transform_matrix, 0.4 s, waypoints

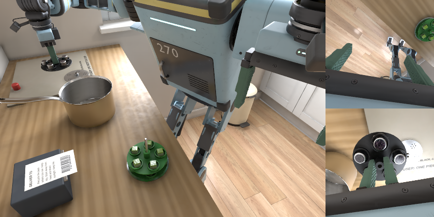R 364 -419 151, 0 0 -100, -34 -94 0, 17. L 343 368 303, 0 0 -100, 0 -100 0, 110. Base. Camera 626 392 506, -57 -52 -64, -67 74 -1
right matrix: 0.942 -0.336 -0.002 0.364 -0.336 -0.942 -0.003 -0.419 -0.001 0.003 -1.000 0.151; gripper: 0.017
left matrix: 1.000 0.001 0.002 0.343 0.001 -1.000 0.000 0.368 0.002 0.000 -1.000 0.303; gripper: 0.110
base: 0.000 0.000 0.000

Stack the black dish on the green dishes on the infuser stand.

right matrix: 0.988 -0.155 -0.007 0.377 -0.155 -0.988 0.001 -0.269 -0.007 0.000 -1.000 0.165; gripper: 0.014
left matrix: 1.000 0.001 0.002 0.343 0.001 -1.000 -0.001 0.369 0.002 0.001 -1.000 0.303
